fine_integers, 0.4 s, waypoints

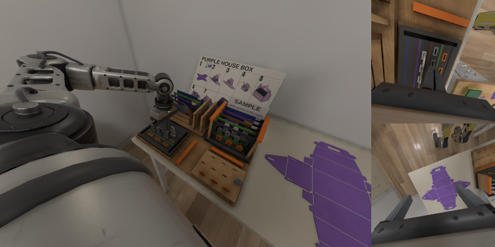R 342 -316 427, 0 0 -100, 0 100 0, 110. L 309 375 74, -12 -2 -99, -98 -12 12, 2. Base. Head 43 45. Camera 99 55 483, 52 48 -71, 68 -73 0
34183,-31599,42672,-1,31411,9,11000,30901,37528,7426,22798,-20174,-1224,171,0,0,0,7519,7845

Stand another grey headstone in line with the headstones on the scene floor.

34185,-31579,42656,-1,31413,9,11000,31258,37582,7260,22817,-20186,-1187,0,-36,-1,-1,7512,7842
